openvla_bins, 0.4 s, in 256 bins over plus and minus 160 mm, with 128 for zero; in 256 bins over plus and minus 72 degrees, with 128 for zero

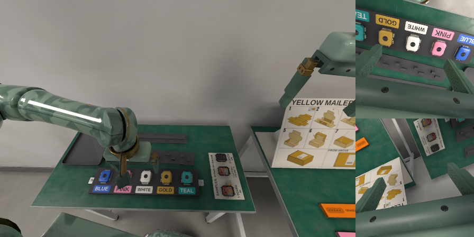R 282 -28 275, 0 68 74, -98 -16 15, 110. L -129 158 436, 0 68 73, -100 -2 2, 110. Base. Camera 584, 0 -68 -74

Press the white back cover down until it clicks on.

done
